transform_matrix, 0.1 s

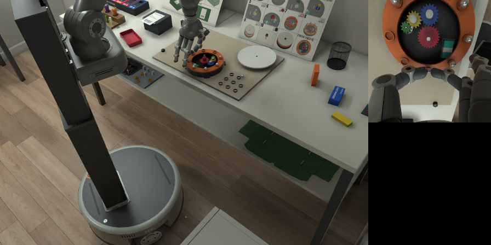R 525 110 907, -1 -1 -100, -94 -35 1, 8, tips 0 -18 158, 30 96 176, 0 13 161, -30 94 176. Base. Camera -29 -1152 1847, 24 65 -72, 90 -43 -9
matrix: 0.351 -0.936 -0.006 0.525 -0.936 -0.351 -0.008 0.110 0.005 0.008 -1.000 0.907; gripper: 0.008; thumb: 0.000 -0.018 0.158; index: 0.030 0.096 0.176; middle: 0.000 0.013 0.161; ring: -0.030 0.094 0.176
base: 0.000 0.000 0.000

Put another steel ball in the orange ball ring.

matrix: 0.351 -0.937 0.000 0.523 -0.937 -0.351 0.003 0.121 -0.003 -0.001 -1.000 0.899; gripper: 0.000; thumb: 0.000 -0.014 0.156; middle: 0.000 0.008 0.157
